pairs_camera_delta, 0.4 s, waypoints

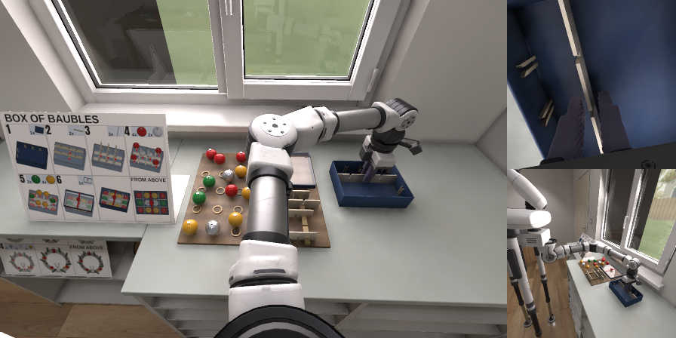R 360 22 722, 0 71 71, -3 71 -70, 15. Base. Head 16 45. Camera 560, 0 -71 -71

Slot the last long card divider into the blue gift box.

position x=-16 y=-28 z=-37 grip=+13 | base forward=+0 left=+0 turn_left=+0.0
